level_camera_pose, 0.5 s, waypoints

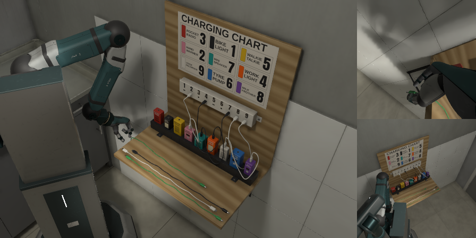R -245 1166 1158, 23 95 -22, 73 -2 68, 12, tips 15 28 124, 15 66 126, 7 44 74. Base. Camera 1989, 0 67 74, 100 0 0
R439791539523595478573498568012t500500500i500500500m500500500 B500500500

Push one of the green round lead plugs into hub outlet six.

R444796537522594475573501568013
